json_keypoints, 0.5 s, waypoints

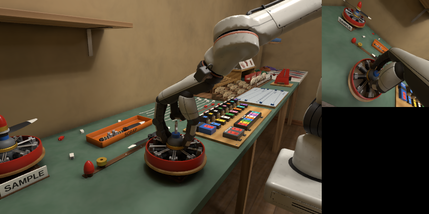R 396 382 83, -1 -4 -100, 100 -1 -1, 41, tips 21 35 177, 34 98 178, 9 97 178, -14 58 91, -30 56 83. Base. Camera 111 821 334, 59 -76 -29, -79 -62 1
{"arm": {"points": [397.4, 387.3, 203.2, 365.8, 382.3, 83.6, 426.8, 381.8, 83.0], "thumb": [21.0, 35.2, 176.5], "index": [34.2, 97.5, 178.5], "middle": [9.4, 97.5, 177.9], "ring": [-14.1, 57.8, 91.3], "little": [-30.1, 55.9, 82.7]}, "base": [0.0, 0.0, 0.000]}

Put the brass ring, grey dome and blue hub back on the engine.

{"arm": {"points": [395.3, 389.0, 202.0, 363.7, 383.5, 82.5, 423.9, 382.9, 81.8], "thumb": [21.4, 35.3, 176.5], "index": [33.8, 96.1, 178.2], "middle": [8.4, 97.5, 177.9], "ring": [-14.1, 56.9, 93.3], "little": [-30.1, 55.9, 84.7]}}
